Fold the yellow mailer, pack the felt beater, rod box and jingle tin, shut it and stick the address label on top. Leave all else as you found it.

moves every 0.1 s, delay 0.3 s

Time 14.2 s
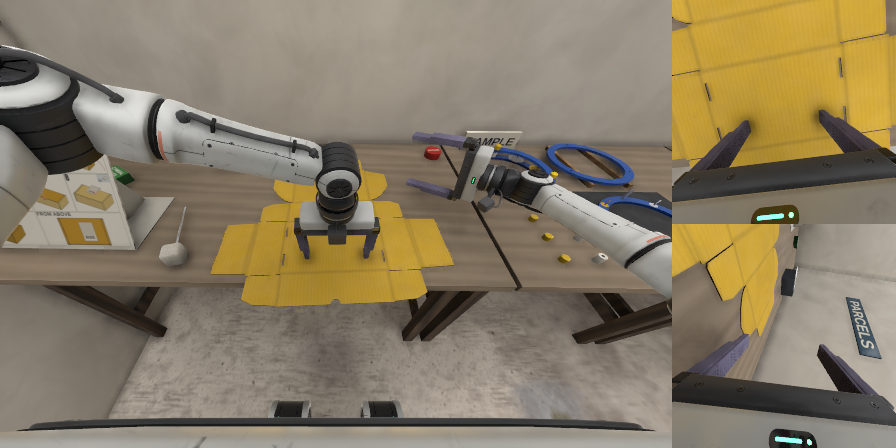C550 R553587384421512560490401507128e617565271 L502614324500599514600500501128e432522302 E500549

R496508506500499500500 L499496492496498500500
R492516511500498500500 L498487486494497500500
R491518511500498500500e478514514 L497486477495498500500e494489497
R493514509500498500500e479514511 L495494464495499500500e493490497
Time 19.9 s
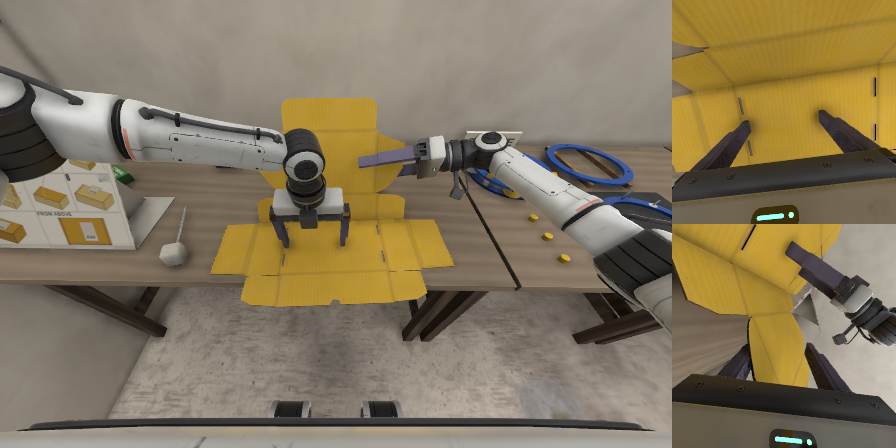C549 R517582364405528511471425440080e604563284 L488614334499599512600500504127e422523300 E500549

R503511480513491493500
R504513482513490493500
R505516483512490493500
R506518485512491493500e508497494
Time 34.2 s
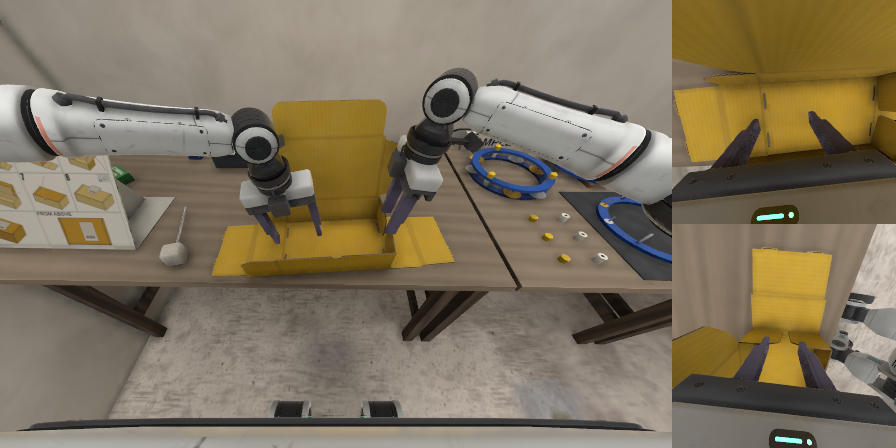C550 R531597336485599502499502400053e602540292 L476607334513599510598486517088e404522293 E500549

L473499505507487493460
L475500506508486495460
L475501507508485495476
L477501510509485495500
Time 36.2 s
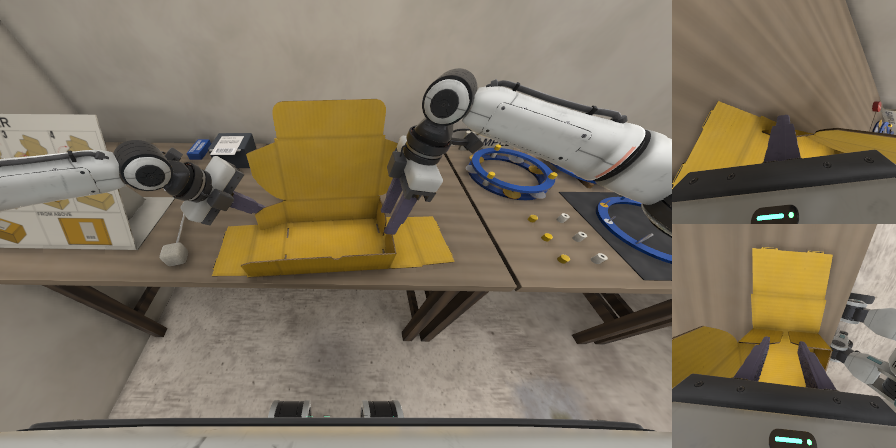C549 R531597336485599502499502400053e602540292 L456605348541581541562442553000e376531269 E500549

L544502507499510506500
L535502517499507504500
L524502521500504502500
L512501515
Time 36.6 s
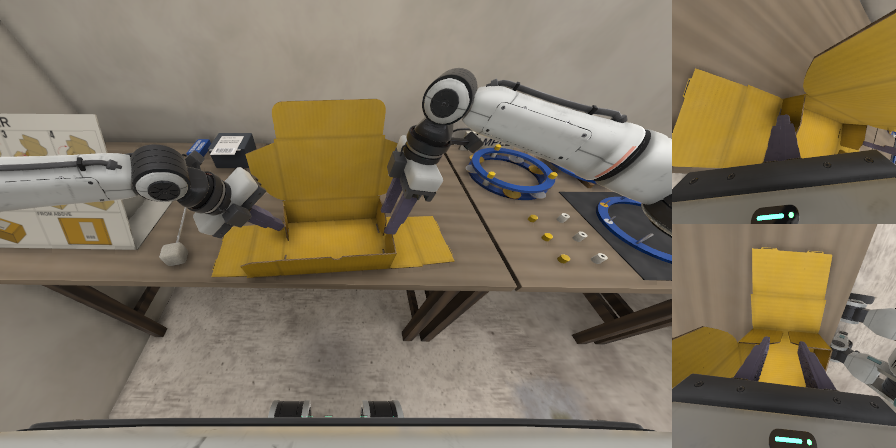C549 R531597336485599502499502400053e602540292 L472604340538585536574449543000e386527281 E500549

L502500504500500499500
L489500490500498498500
L477500479500496497500e475498477
L464500478500493496500
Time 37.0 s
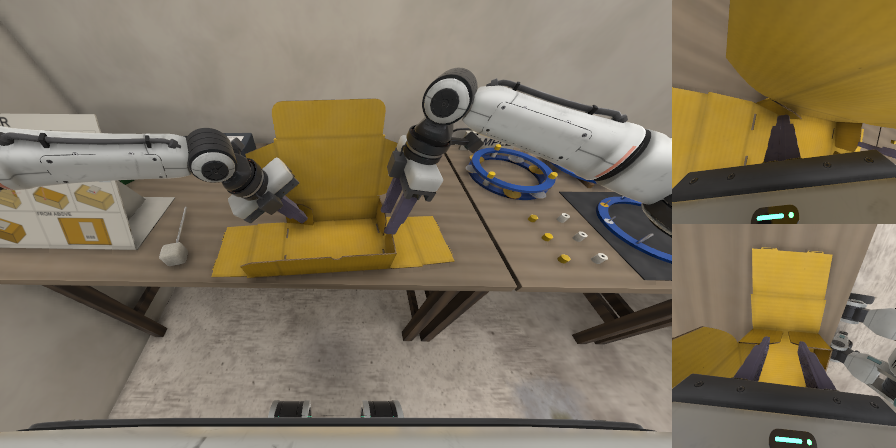C550 R531597336485599502499502400053e602540292 L480605346537587533578451539000e393527287 E500549

L457500483499492495500
L461502483493499496500
L469503481488506497500
L473502480486510498500
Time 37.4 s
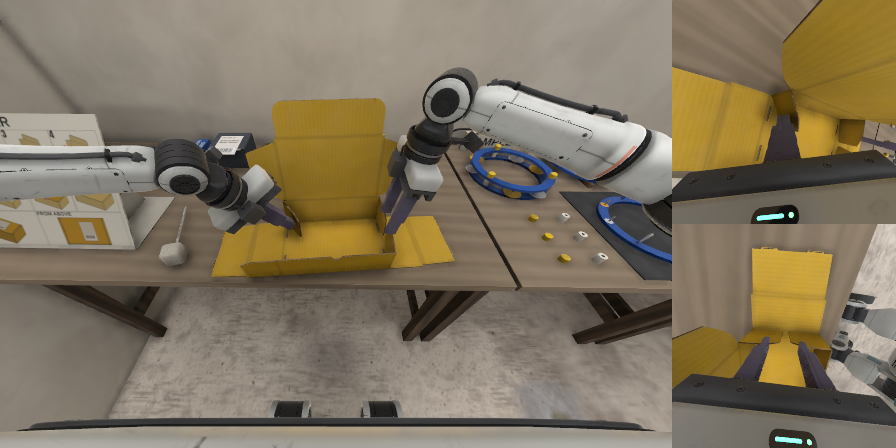C549 R531597336485599502499502400053e602540292 L471604339539585536573448543000e383527277 E500549

L475502477485511498500
L477501472486511498500
L480501467488510499500
L484501459491509500500e490499479
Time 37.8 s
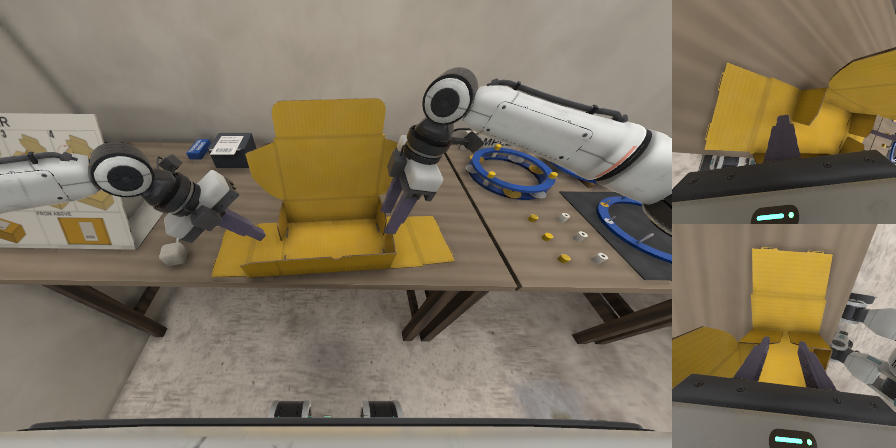C549 R531597336485599502499502400053e602540292 L456605331545587522573451547000e374530265 E500549

Re500501500 L490502453494508501500
L505502456496507501500
L520502464496506501500
L533502479
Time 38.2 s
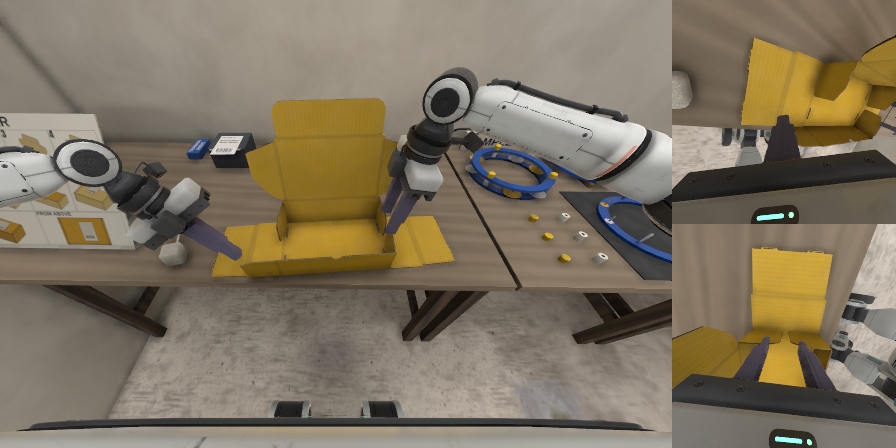C550 R531597336485599502499502400053e602540292 L447605316548588499579457544000e370531257 E500549

L536502496497501501500
L517500517497501501500
L497498534498501502500
L497498542498501503500
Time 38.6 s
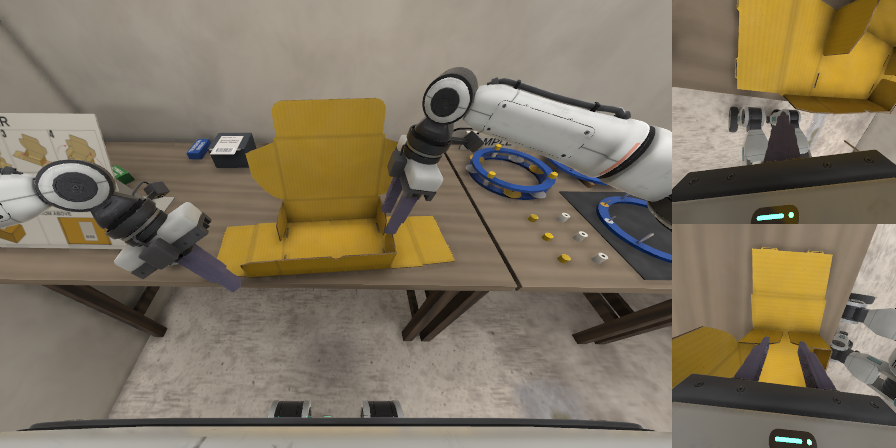C549 R531596336485599502499502400053e602539292 L456605300546588491583460539000e371531259 E500549

L509498543498500504500e526491537
L523499537498500505500
L534499527498501505500
L541500512498501504500
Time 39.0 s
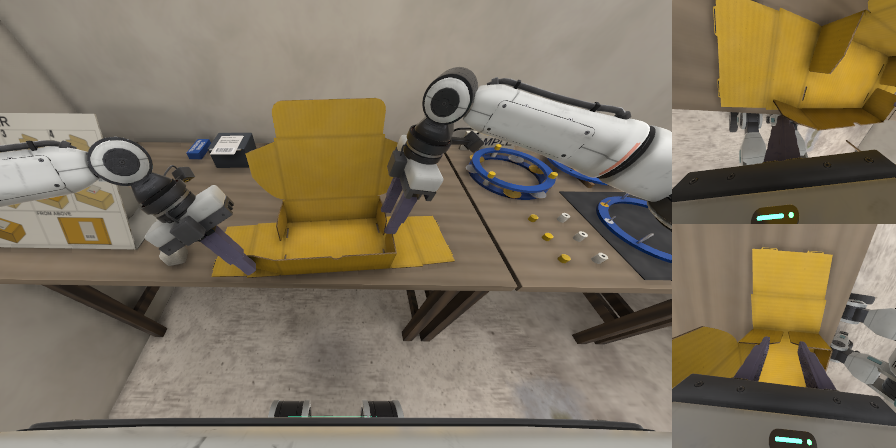C549 R531596336485599502499502400053e602539292 L458604314543589487585465539000e379528273 E500549

L542501499498500504500
L535502488499500503500
L526502483e511493507
L514501488
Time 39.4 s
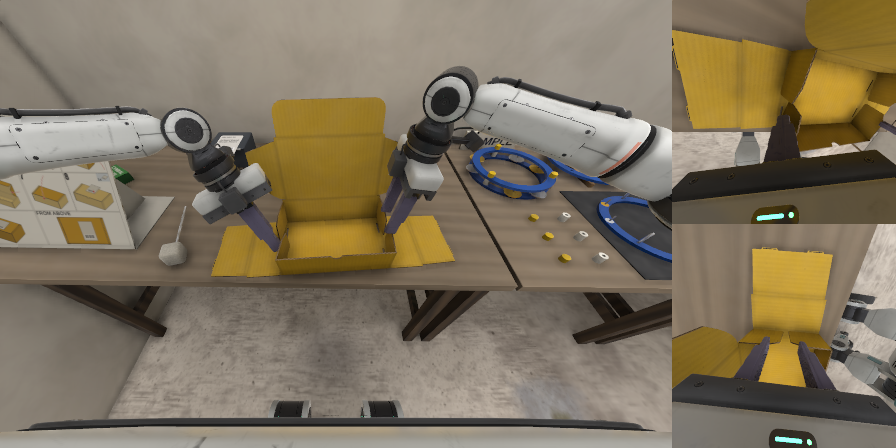C550 R531596336485599502499502400053e602538292 L473604322536592483588473539000e395526288 E500549

L503500497
L491493509
L484485518501500500500
L484484518504502502500
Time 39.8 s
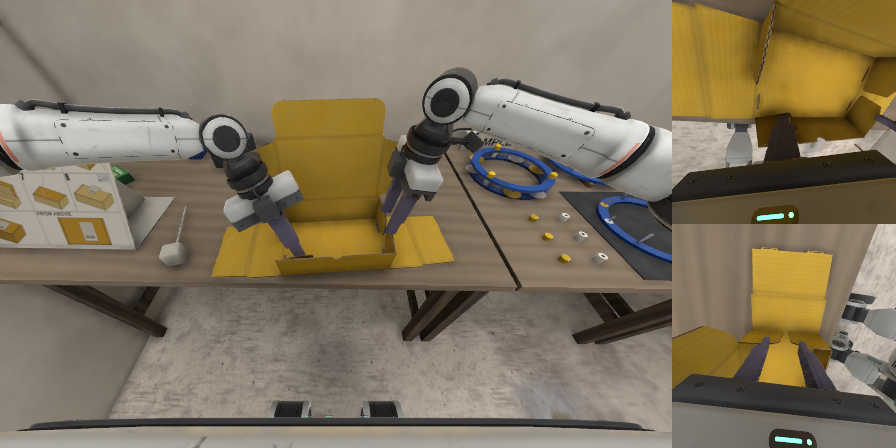C549 R531597336485599502499502400053e602539292 L482604317534592482588475539000e398524290 E500549

L487486514507504505500
L490489510510506508500
L492490507511506510540
L493491506511506510540
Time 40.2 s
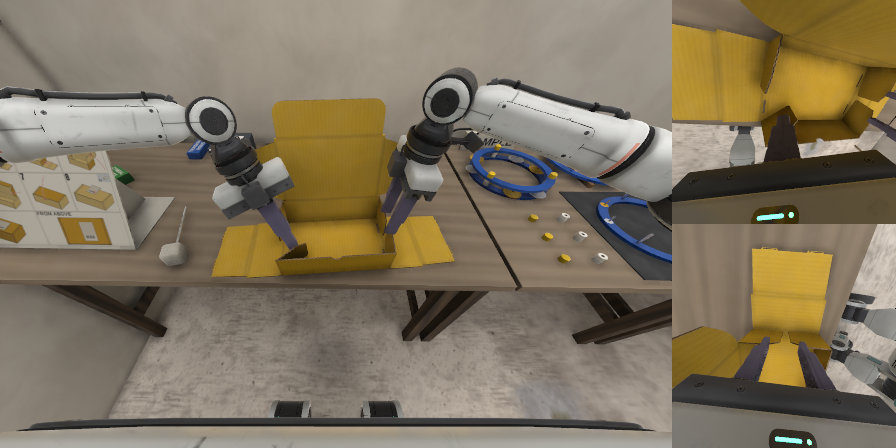C550 R531597336485599502499502400053e602539292 L476599323532594486590475537000e396521288 E500549

L493492507511507509540
L493495507511507509540
L494497507511506510535e507484499
L495499507511506510500e508485500
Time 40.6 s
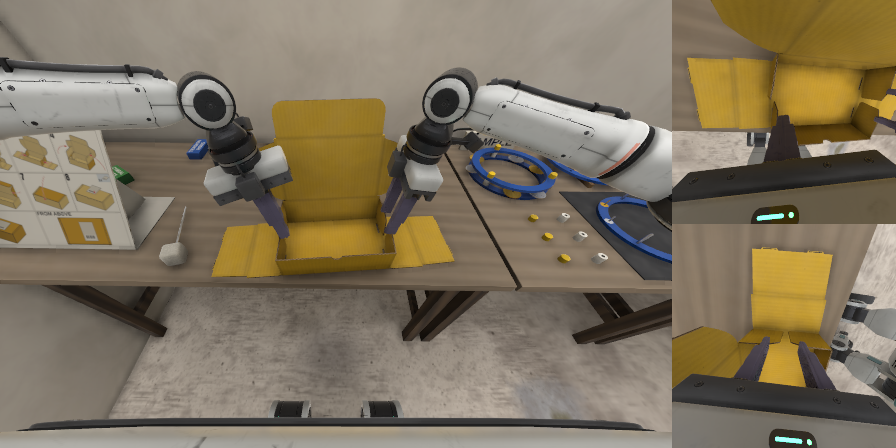C549 R531597336485599502499502400053e602539292 L473594326518598500595482524012e398515287 E500549

L495499507511507509500e507488500
L495499506510506508500
L496499505508505507500
L498500504505502504500
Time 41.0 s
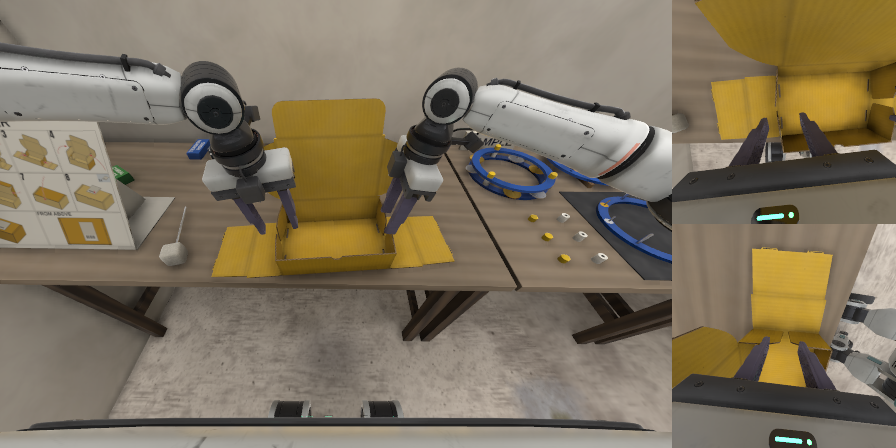C549 R531597336485599502499502400053e602539292 L470593329505599516599493512058e401509287 E500549

hold
L500501501
hold
hold
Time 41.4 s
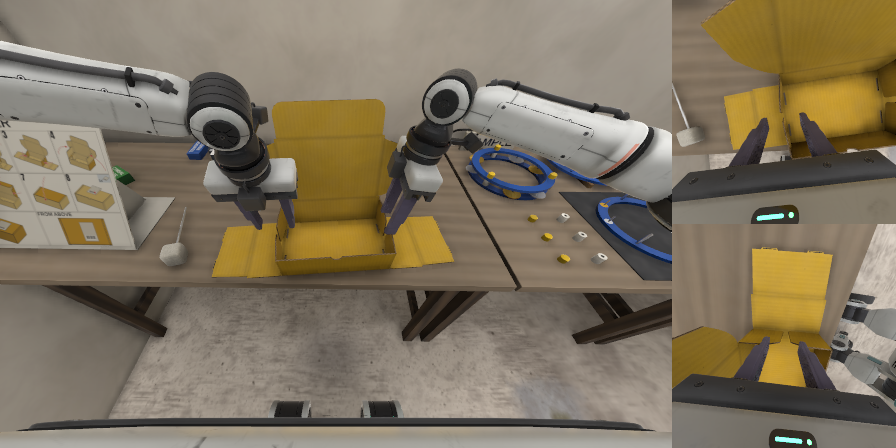C549 R531597336485599502499502400053e602539292 L469592330498597526600500506058e402507287 E500549

hold
L500502501
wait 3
L501512501501500500500
L502523502503500500482
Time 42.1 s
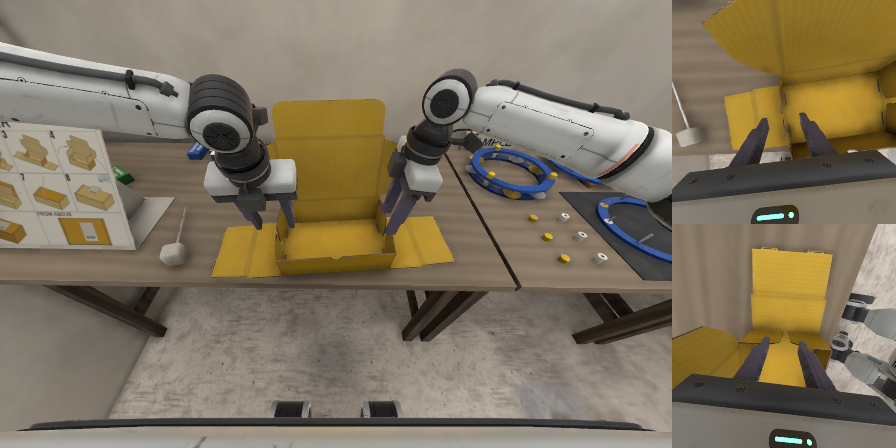C549 R531597336485599502499502400053e602539292 L468592330498597526600500506058e402507287 E500549

L502528503503500500500
L502528503503500500500
L501525505e507510507
L501520506500500500460e505506505
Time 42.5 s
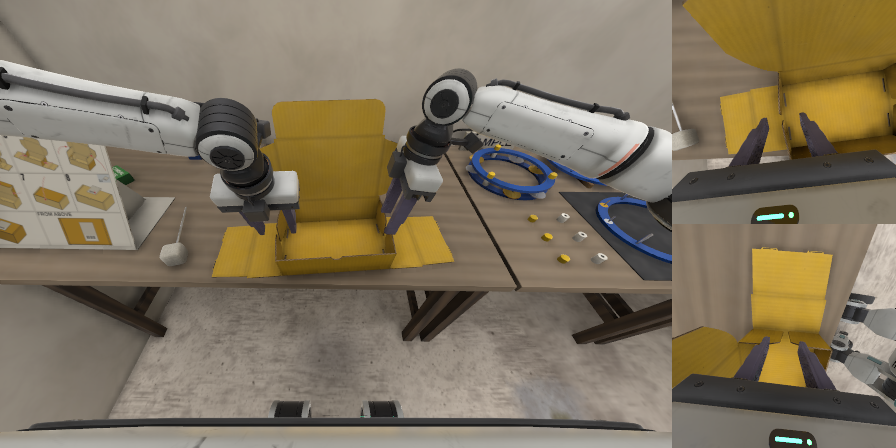C549 R531597336485599502499502400053e602539292 L469600331498596529600500507044e403511289 E500549

L500513504
L500506502
hold
hold
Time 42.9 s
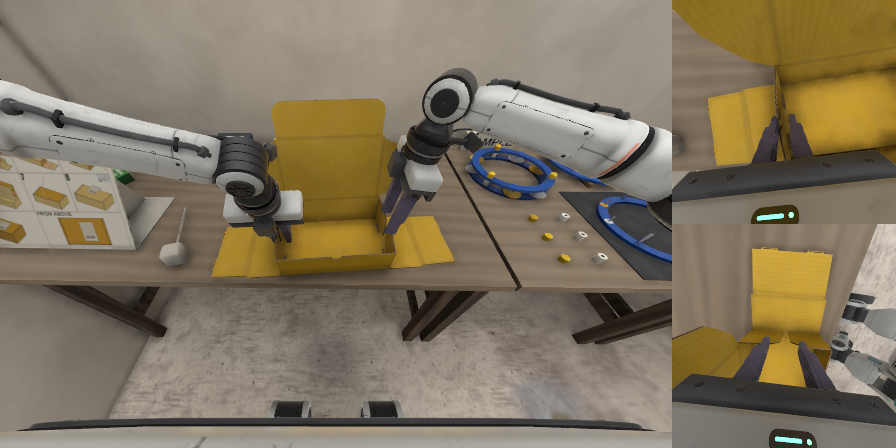C550 R531597336485599502499502400053e602539292 L469608332498595530600500507003e405514291 E500549

L499504502
R502513496498500499460
R503500496498499499460 L499505502
R506487496498497500460
R513484500501492502460
R520489503503486504460
R523495503503483506460
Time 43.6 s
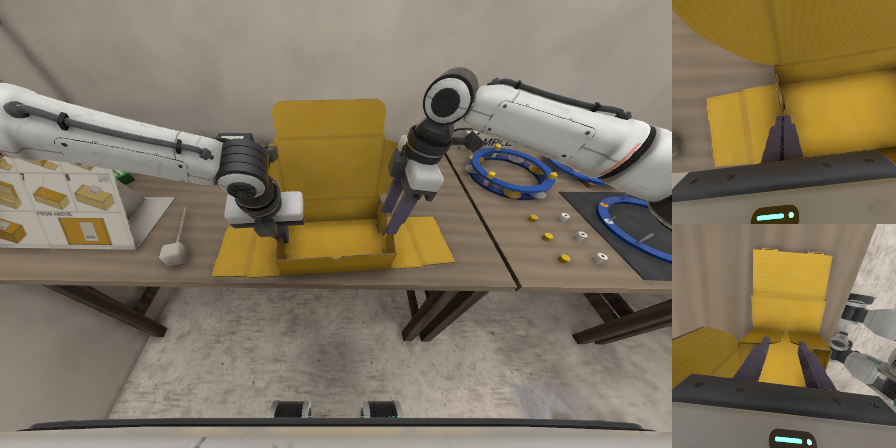C550 R532596335486599500500500400055e602538291 L469608332498595530600500506002e405514291 E500549

R525498503504483506500
R525498503504483506500
R525498503503483506500
R525498504503483505500
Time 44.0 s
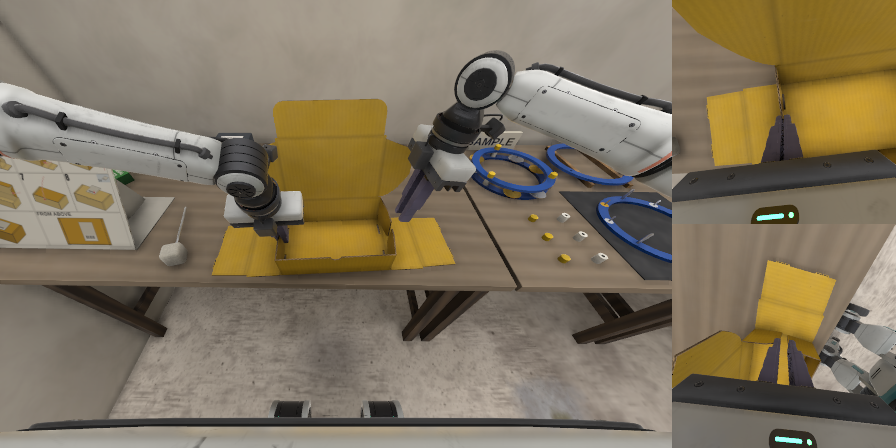C550 R541591336478598501521506402015e611538285 L469608332498595530600500506002e405514291 E500549

R525499503504483505500
R524501502504483506500
R524504502504483506500
R525508502505483505500 L499504501501500498500
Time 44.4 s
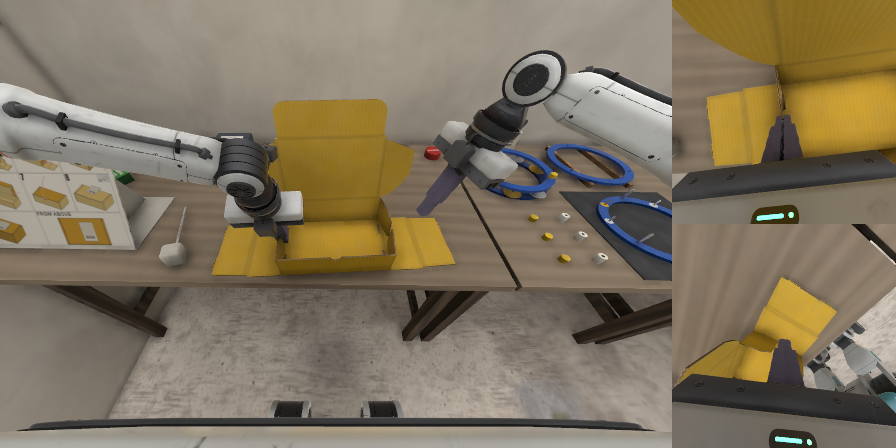C550 R550590337471596500542513410000e616540280 L469608332498595530600500506002e405514291 E500549

R526512503506483505500 L498504501501500496500
R526516503507484505500 L498504501501499494500
R526519502507484505500 L498504501501499493500
R523521502507484505500 L498504501501500493500
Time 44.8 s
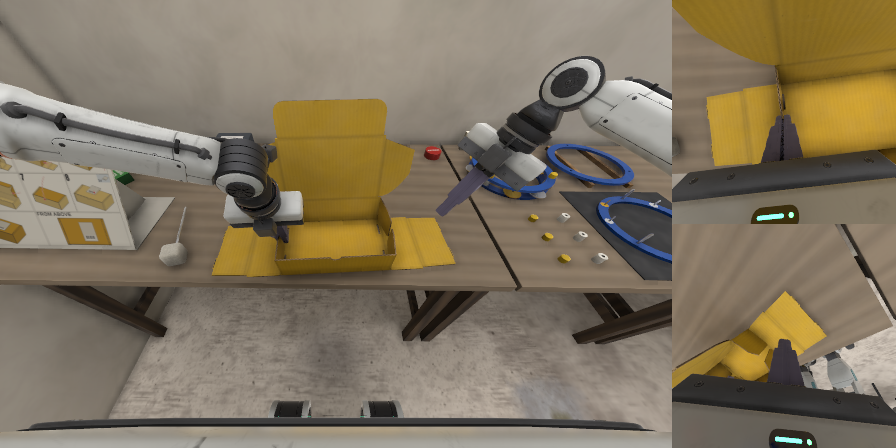C550 R563592337462592498564525427000e622543272 L469608332500595530600498506002e403514290 E500549

R517523502507484505500 L498504501501500494500
R506533501507485505500e500510498
R494540500506487504500e498512499
R484529499504491503500
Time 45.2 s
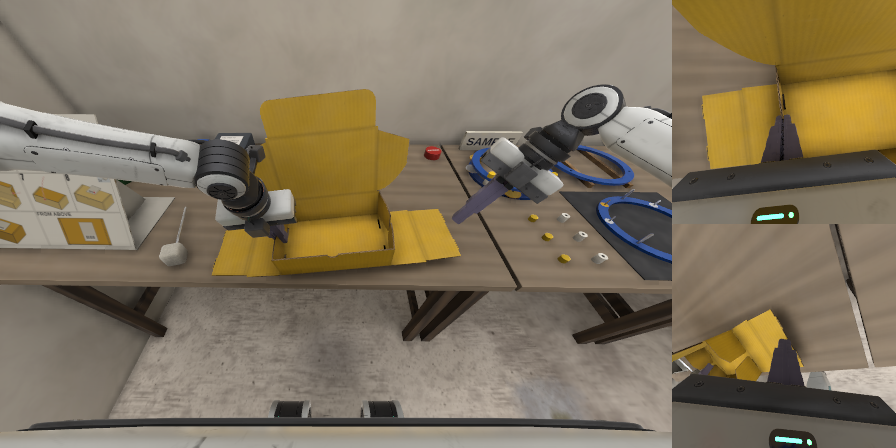C550 R573600338455589498577538448000e625547268 L469608332509595531599489506002e397517287 E500549

R478510499503495501500
R481493499505493500500 L500504501501500501500
R488485499507489500500 L500504501500500503500
R488482499507486498500 L501505501500500506500
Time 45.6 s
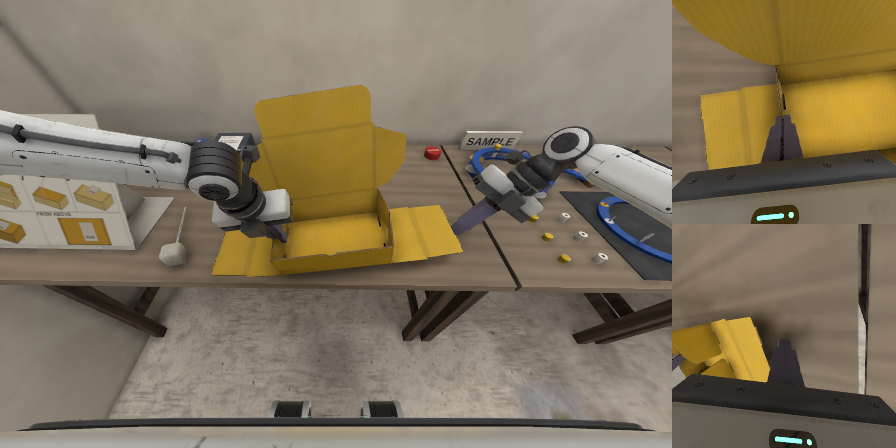C550 R570613338450586496582546464000e624551269 L468608332510595531599487506002e396517287 E500549

R484482499507486495500 L501505501500499507500
R478480499507488491500 L501505501500499506500
R473478499506489487500 L501505501500500504500
R469474498504491485500 L500504501500500502500
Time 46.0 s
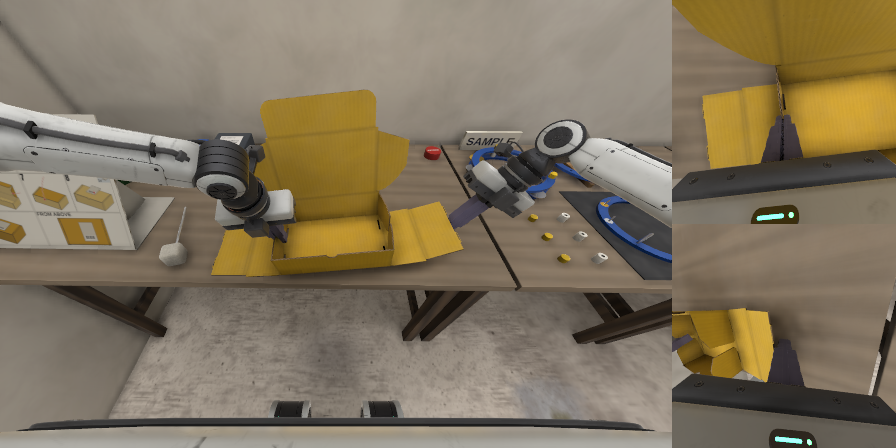C550 R564607338453588497587546483000e623549271 L469608333503595531600495506002e402515290 E500549

R469472498503492485535
R472474498503494484500
R476477498502496483540e471476527
R482481499503498484540e474477522
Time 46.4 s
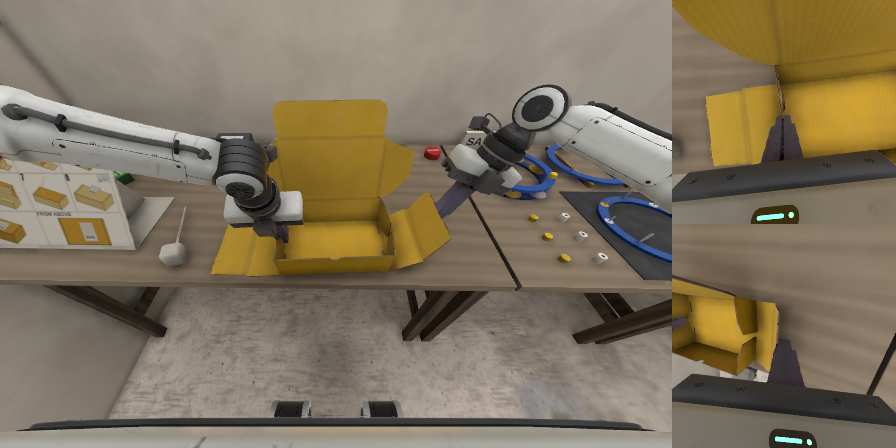C550 R553596337471596498596529501000e615543281 L469608333498595530600500506002e404515291 E500549

R487485499505499486540e479484515
R486495498509500492540
R482504497512500498528
R479512496513500501500
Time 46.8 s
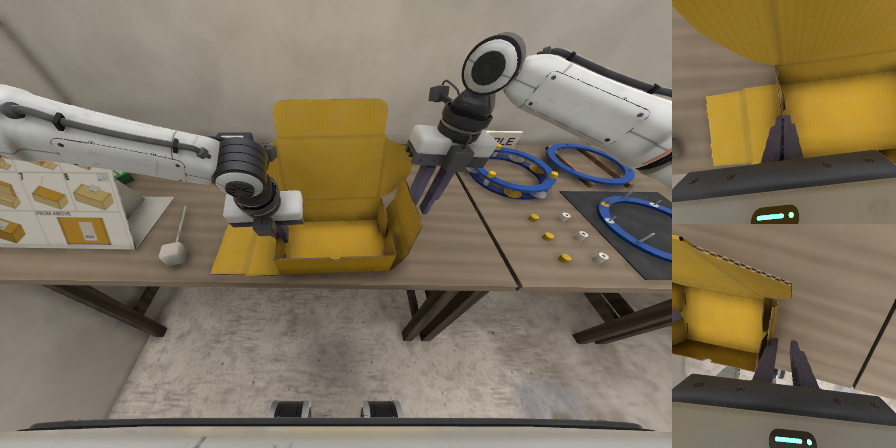C550 R544587336492600501599508507033e606536289 L469608332499595530600499506002e404514291 E500549

R477516495513500502500
R481519495513499501500
R486519496513499501495
R491519497512499502500
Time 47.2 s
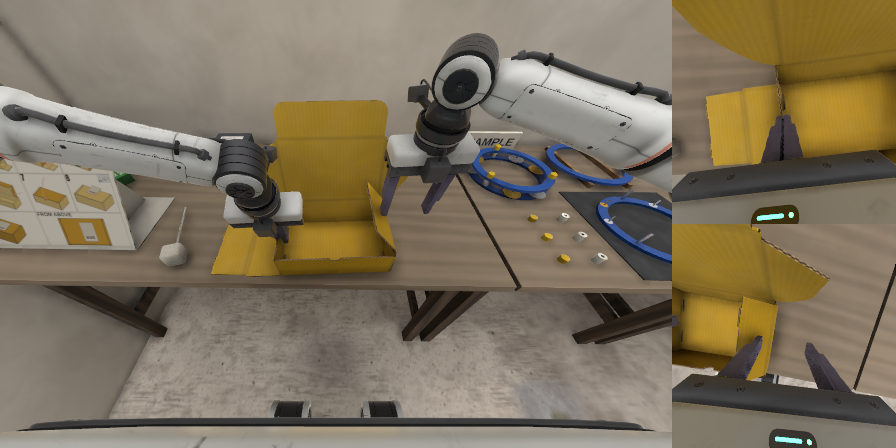C550 R537588335500598518600499506079e603536291 L469609333499595530600500506002e404515291 E500549

R495520497510499502478
R494520497509500501500
R492521497508500500466
R495521497507500500500
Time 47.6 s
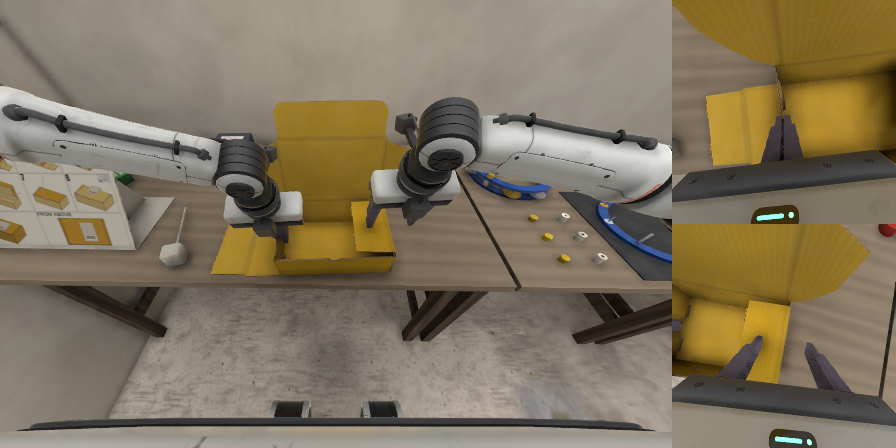C550 R531595333498592538600500507080e605541290 L469609333499595530600500506002e404515291 E500549

R499520499506500500496e501510498
R502520499506500500500e502508497
R504517499506500500460e504510495
R507510499503500499460 L500504500
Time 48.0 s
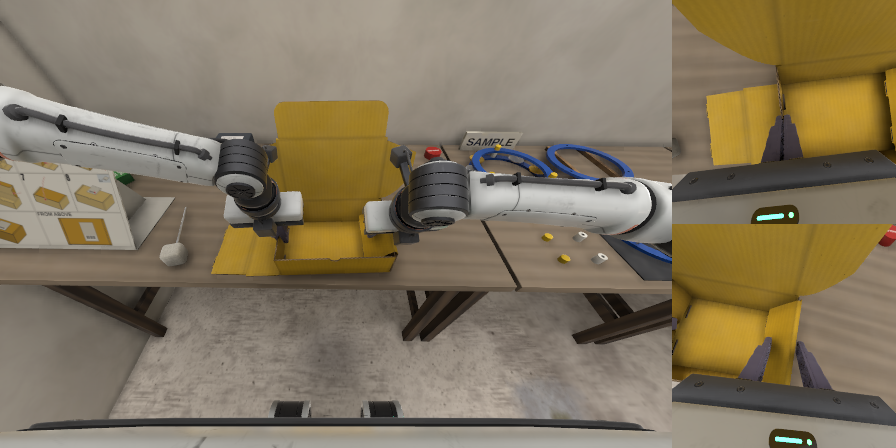C550 R528603332496586551600501507046e605546289 L469609333499595530600500506002e404515291 E500549

R506503499500499500490
R504501499499499499493
R502498499
R501498499
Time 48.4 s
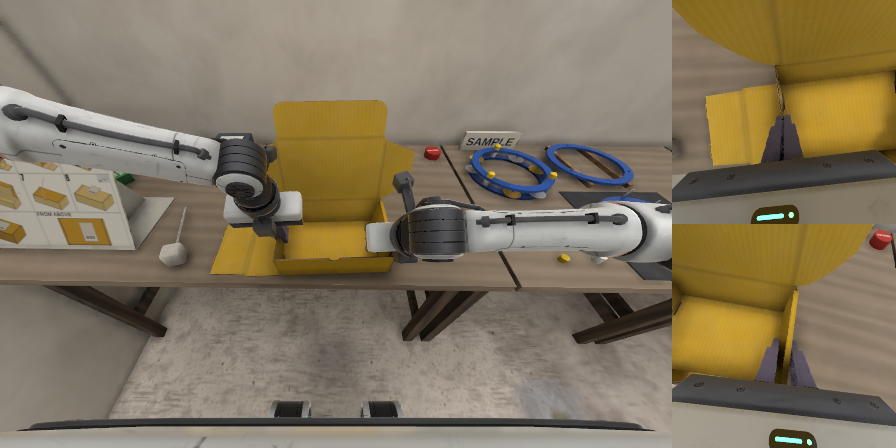C550 R529608332496581558600501506014e606549287 L469609333499595530600500506003e404515291 E500549

R500498499499498500495
hold
hold
hold
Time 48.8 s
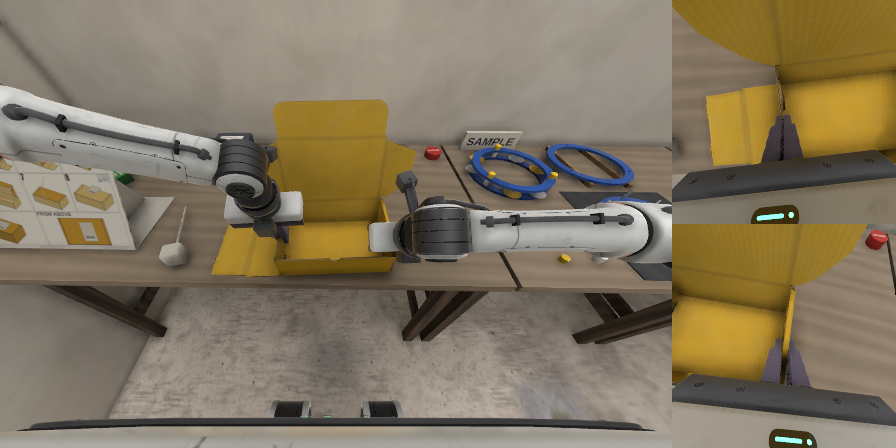C550 R531608332498581558600499505009e607549286 L469609332499595530600499506002e404515291 E500549

R499499500499497501500
hold
R499499499
hold
L500500500500500500500
hold
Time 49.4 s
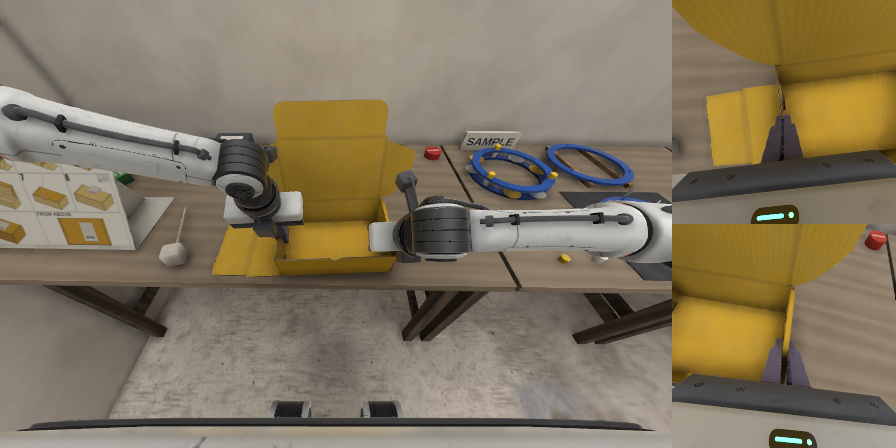C550 R531608332498581558600499505008e607549286 L469609332499595530600499506002e404515291 E500549

hold
hold
L500500500500500500500
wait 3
R499500500499498501508 L500500501500500500522
hold
R499500499
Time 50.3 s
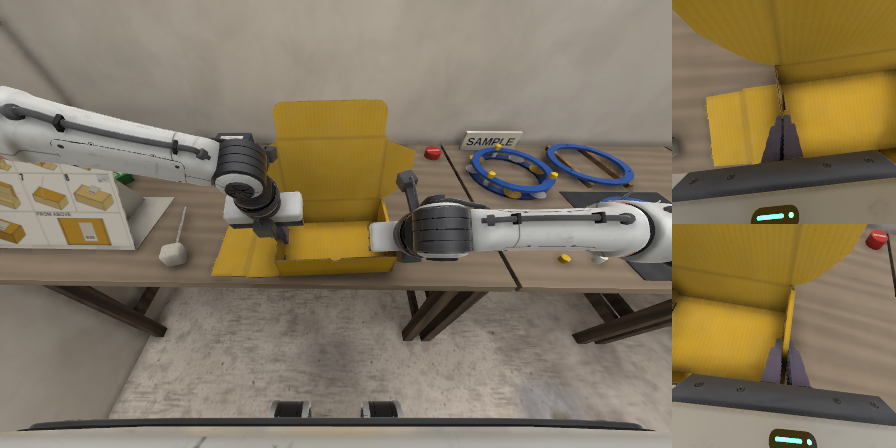C550 R531608332498582558600499505008e607549286 L469608332499596530600499505002e404515291 E500549

hold
hold
hold
hold
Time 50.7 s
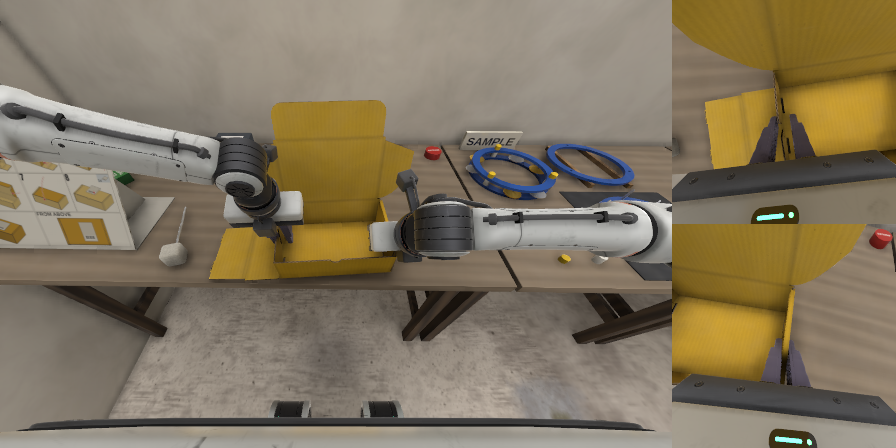C550 R530608331496582557600500507009e608549286 L469608332499596530600499505024e404515291 E500549

L499492500498499501500
L498478501494499501497
L501466501490501500496
L505458500488502499500
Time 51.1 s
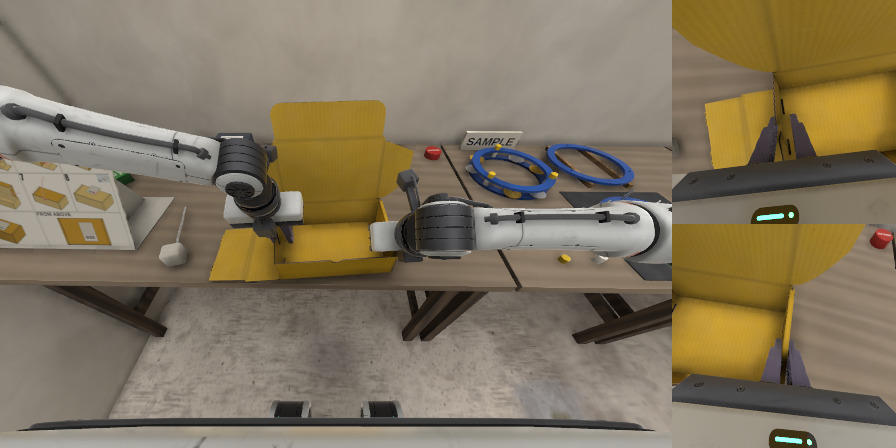C550 R531608331496582557600500507009e608549286 L469608332499596529600500506024e404514291 E500549

L519465501489502497497
L537481504492501494500e525496511
L547493506494500493497
L550496507494500493500
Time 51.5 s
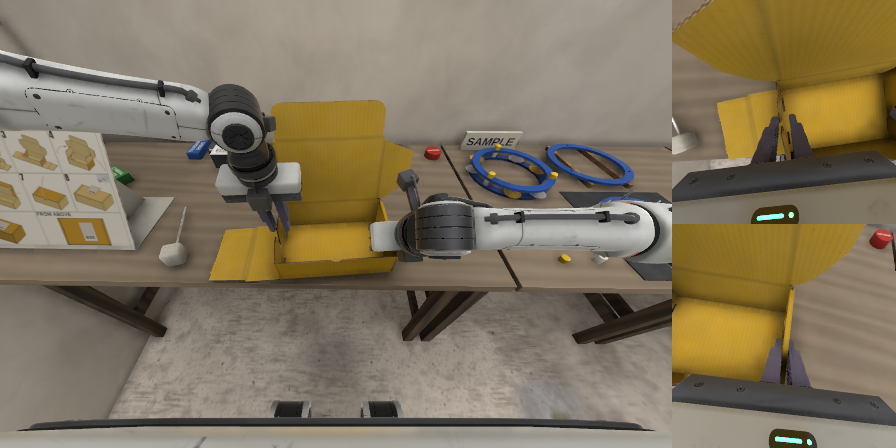C550 R531608331496582557600500507009e608549286 L470595332499599517600500505020e405510290 E500549

L550498506495500493497
L550500507497500493500e533507511
L550502507499500493497
L550504507500501493500
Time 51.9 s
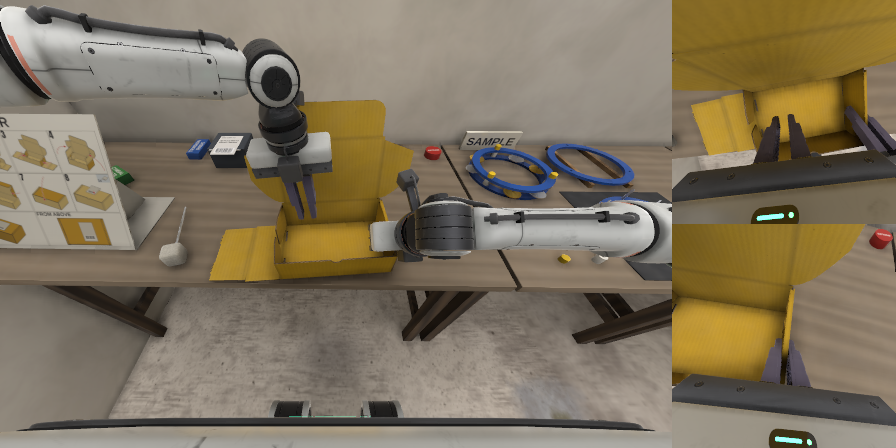C550 R531608331496582557600500507009e608549286 L489589334509599505600491504015e417511296 E500549

L550504507500501492497
L550504508499500492500
L540508506500500494497e529511503
L525514503500500497500
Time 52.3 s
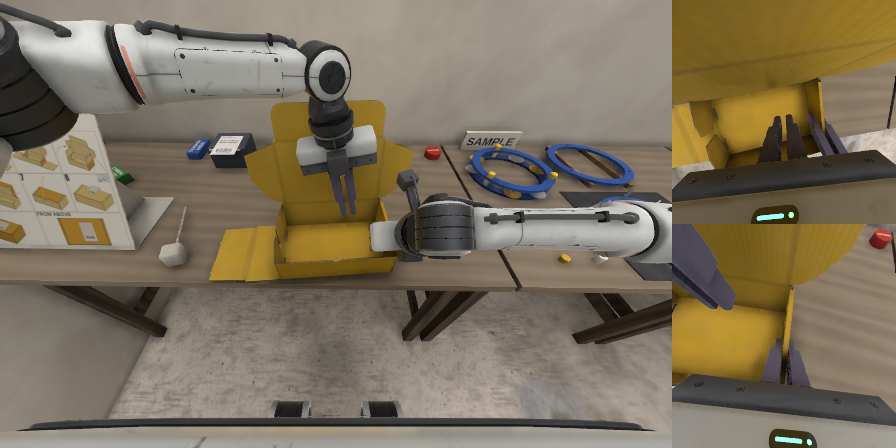C550 R531608331496582557600500507009e608549286 L514590338520598501598480504002e436517301 E500549

R500501498500501500500 L511517502
R499502496500502500500 L503517502501500499500
R499503496500502500500 L500515501501500499500
R499504496 L499520501
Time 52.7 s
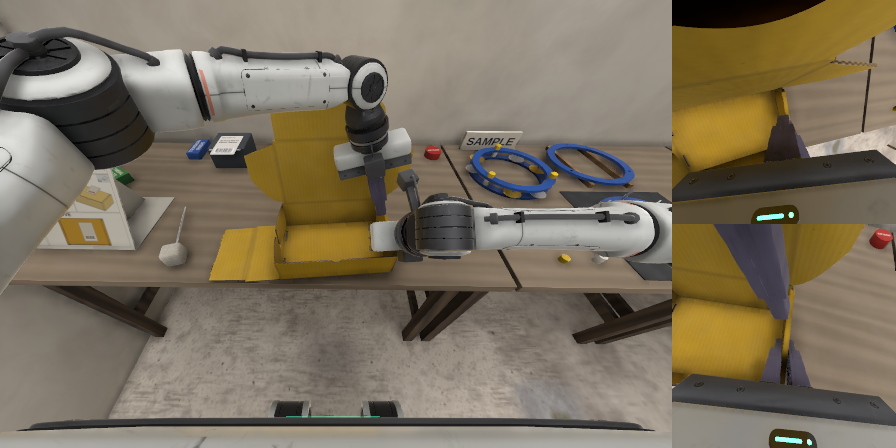C550 R531608331496582557600500507009e608549286 L528594340526596500596474504000e446522302 E500549

L499523501
L499524501
L499525501
hold
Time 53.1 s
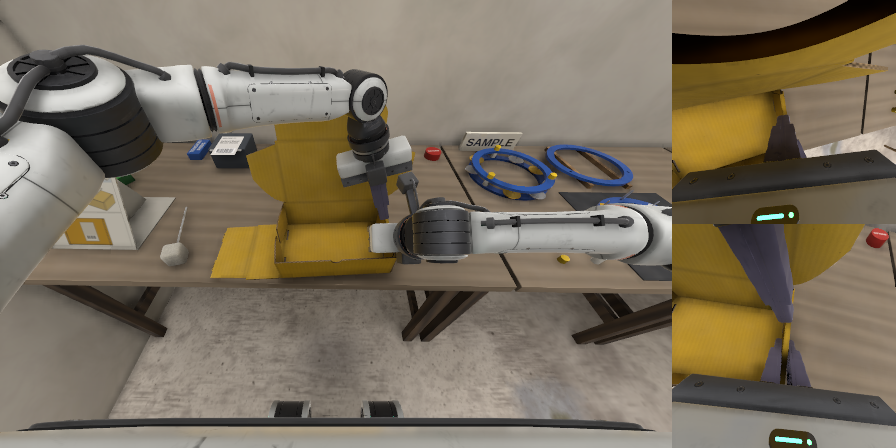C549 R531608332497581558600500505009e608550287 L529596340529596502596471504000e445524303 E500549

R499504497499500499508
hold
hold
hold
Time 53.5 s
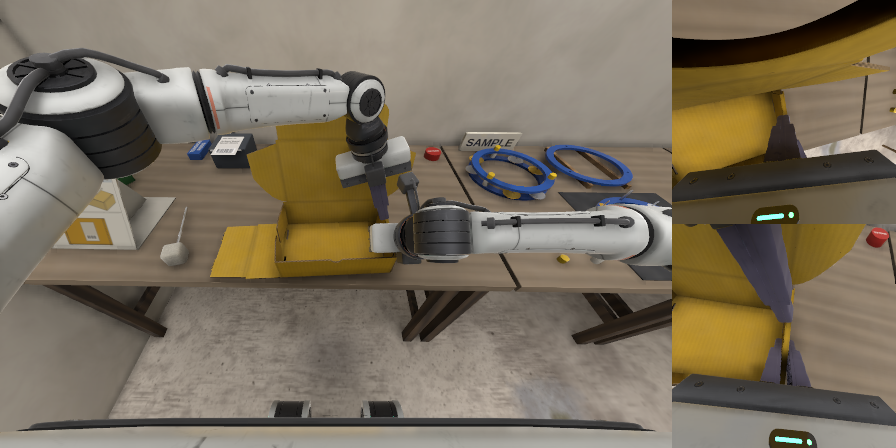C549 R531608332497582558600500505009e608550287 L529596340530596502595470504000e445524303 E500549

hold
R499503497499500500500
hold
hold
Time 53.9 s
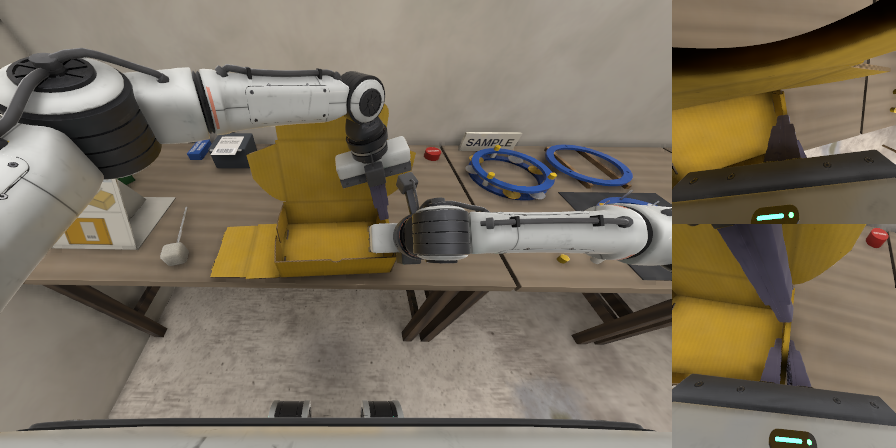C549 R531608332497581558600500505009e608550287 L529596340530596502595470504000e445524303 E500549

hold
R499503498499500500490 L499505501
L496490501
L481481499500499504500e489482497
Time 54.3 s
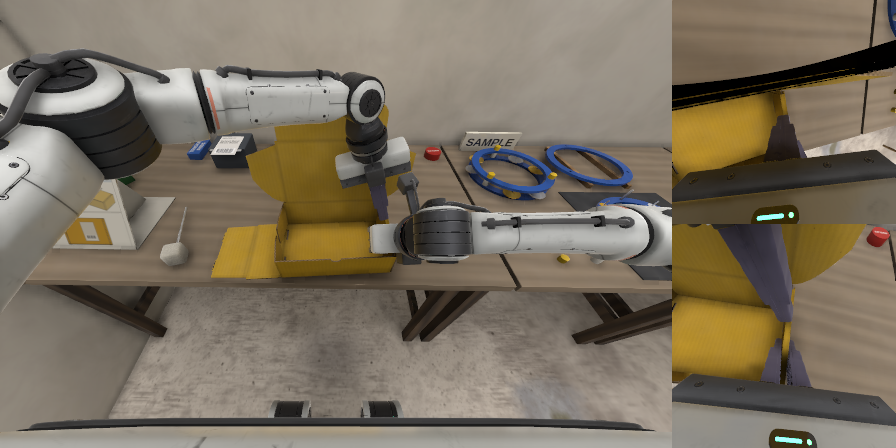C549 R531608331497582558600500505009e608550287 L529597340529596501596471504000e445524303 E500549

L463479496501499506500e477477496
L452488495501500508500e469482495
R499503499500500499500 L447495495500500508500e466486494
L446498494500500508500e466488493
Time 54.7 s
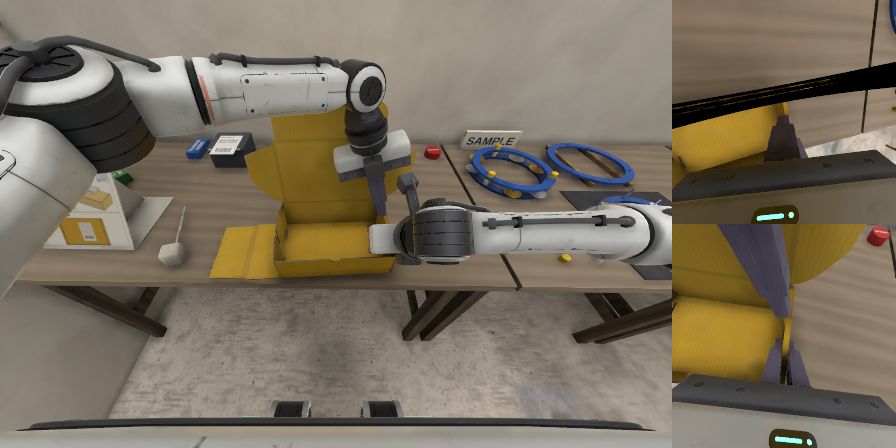C550 R530608331497582558600501505009e607550286 L525592339526597501596474504000e443520302 E500549

L446498493500500508500e467489491
L447498494500500509500
L447498494500500509500
L447498495500500507500
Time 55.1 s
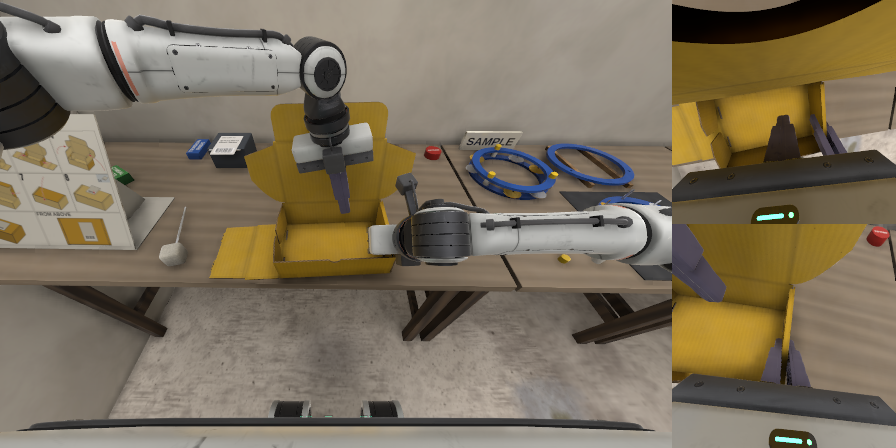C550 R530609330497582558600500505009e607550286 L500589337513599503599486504000e424512298 E500549

L448499495e464497484
L449502495499500498500e455502478
L451504494499500492500e449511473
L452504495499500490500e449516469
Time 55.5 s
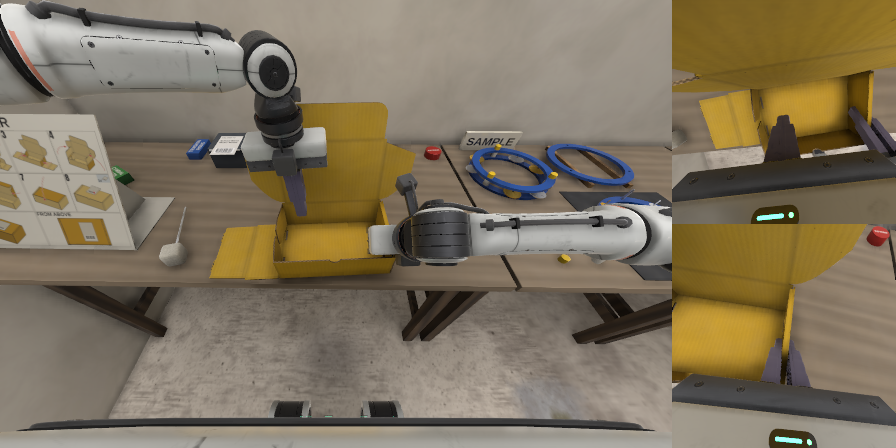C550 R530608330497582558600500505009e607550286 L480588334504600503600496504000e413511294 E500549

R500503499500500500500 L453504495499501490500e455517467
R501502500499500502500 L453504495499501490500
R501502500499500504500 L452505495499500489500
R502502499499500506500 L454510496499500488500
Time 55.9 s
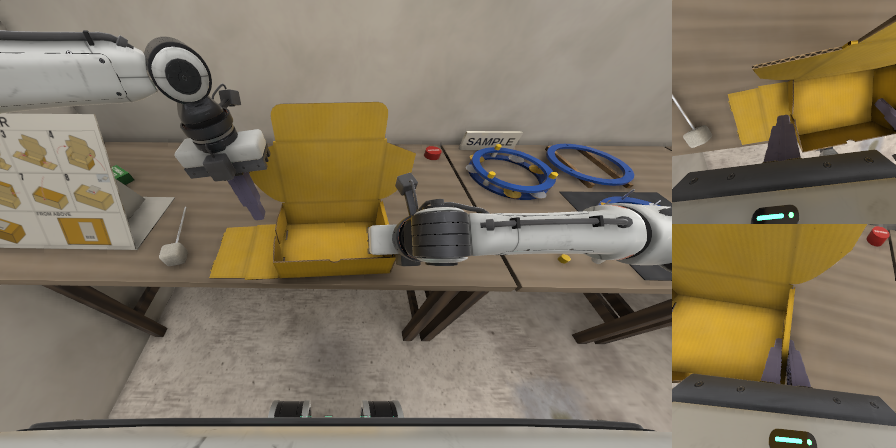C550 R530608330497582558600500505009e607550286 L458589332513599503599487504000e392514282 E500549

R502502499499500507500 L458517497499500487500
R502502500499500507500 L464527498500500487500
R501502500499501506500 L472535499500500487500
L489541500500500490500e496513493
